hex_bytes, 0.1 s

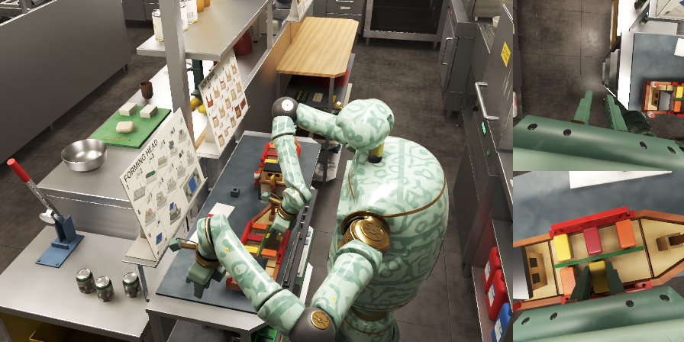R 28 1101 1204, -39 92 10, 25 0 97, 26. L -153 904 805, -23 97 11, 42 0 91, 24. Base. Camera 2081, -1 57 82, 100 2 0

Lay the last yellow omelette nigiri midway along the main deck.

7F67FE81E800800800C6C800800800800800800C83800800800
